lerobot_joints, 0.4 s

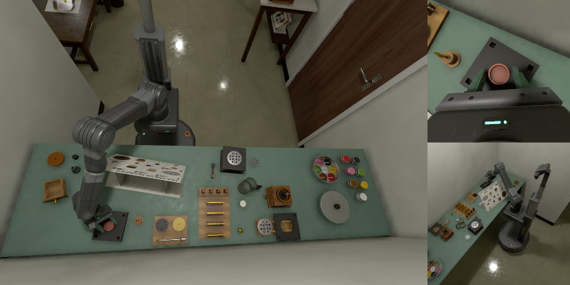R joints 23 64 63 43 39 -83, 695 -215 840, 48 27 -84, 49 -87 0, 59. Torso joints 512. Base. Camera 700 159 2003, -37 15 -92, 5 99 14
{"j1.pos": 22.9, "j2.pos": 64.3, "j3.pos": 63.5, "j4.pos": 43.4, "j5.pos": 38.9, "j6.pos": -83.4, "grip.pos": 53, "t1.pos": 512.0, "forward.pos": 0.0, "left.pos": 0.0, "turn_left.pos": 0.0}

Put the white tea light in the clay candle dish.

{"j1.pos": 22.9, "j2.pos": 64.0, "j3.pos": 63.5, "j4.pos": 43.2, "j5.pos": 39.1, "j6.pos": -83.0, "grip.pos": 54, "t1.pos": 512.0, "forward.pos": 0.1, "left.pos": 0.0, "turn_left.pos": 0.0}
